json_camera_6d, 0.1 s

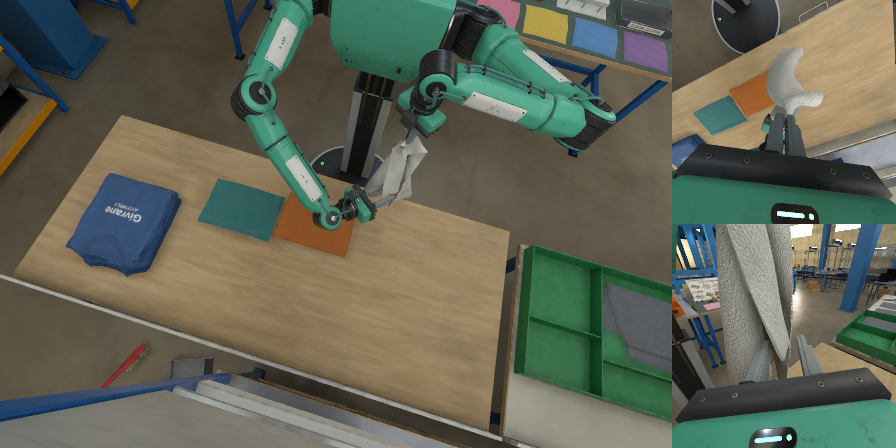R 155 -95 1063, 87 -37 34, 49 75 -45, 35. L 186 -223 884, -8 37 92, 63 74 -25, 4. Base. Camera 2123, 8 -37 -93
{"right": {"position": [0.155, -0.095, 1.063], "rotation": [0.089, -0.552, -0.829, 0.492, 0.748, -0.446], "gripper": 0.035}, "left": {"position": [0.186, -0.223, 0.884], "rotation": [0.776, -0.559, 0.291, 0.626, 0.740, -0.246], "gripper": 0.004}, "base": [0.000, 0.000, 0.000]}

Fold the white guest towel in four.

{"right": {"position": [0.161, -0.097, 1.064], "rotation": [0.088, -0.553, -0.829, 0.492, 0.748, -0.446], "gripper": 0.035}, "left": {"position": [0.186, -0.223, 0.884], "rotation": [0.778, -0.558, 0.289, 0.623, 0.742, -0.248], "gripper": 0.000}, "base": [0.000, 0.000, 0.000]}
